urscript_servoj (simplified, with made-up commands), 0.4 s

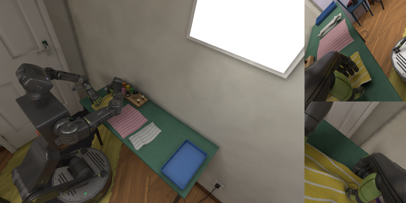R joints 78 -1 -85 51 103 -59 -46, 533 130 31, 0 -1 -100, 1 100 -1, 37, tips 15 21 124, 21 73 125, 4 73 125, -12 70 122, -28 74 109. L joints 63 58 -75 119 94 -58 -36, 361 130 30, 0 0 -100, -1 100 0, 37, tips 15 -21 124, 21 -73 126, 4 -72 125, -13 -72 122, -29 -72 109. Torso joints 334. Base. Camera -48 -836 1076, 53 44 -72, 67 -74 5
right: servoj([1.3655, -0.0192, -1.4825, 0.8918, 1.7955, -1.0236, -0.7952])
right: rq_move(157)
right: set_thumb([0.015, 0.021, 0.124])
right: set_index([0.021, 0.073, 0.125])
right: set_middle([0.004, 0.073, 0.125])
right: set_ring([-0.012, 0.070, 0.122])
right: set_little([-0.028, 0.074, 0.109])
left: servoj([1.1042, 1.0061, -1.3128, 2.0806, 1.6448, -1.0156, -0.6270])
left: rq_move(158)
left: set_thumb([0.015, -0.021, 0.124])
left: set_index([0.021, -0.073, 0.126])
left: set_middle([0.004, -0.072, 0.125])
left: set_ring([-0.013, -0.072, 0.122])
left: set_little([-0.029, -0.072, 0.109])
set_torso([0.334])
set_base([0.000, 0.000, 0.0000])

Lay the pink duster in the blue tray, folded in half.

right: servoj([1.3666, -0.0343, -1.4808, 0.8772, 1.7933, -1.0241, -0.7940])
right: rq_move(156)
right: set_thumb([0.015, 0.020, 0.124])
right: set_index([0.022, 0.073, 0.125])
right: set_middle([0.004, 0.074, 0.125])
right: set_ring([-0.012, 0.073, 0.122])
right: set_little([-0.028, 0.075, 0.109])
left: servoj([1.1039, 1.0209, -1.3068, 2.0816, 1.6581, -1.0200, -0.6421])
left: set_index([0.021, -0.072, 0.125])
left: set_ring([-0.013, -0.073, 0.122])
left: set_little([-0.028, -0.075, 0.109])
set_base([0.000, 0.000, -0.0001])
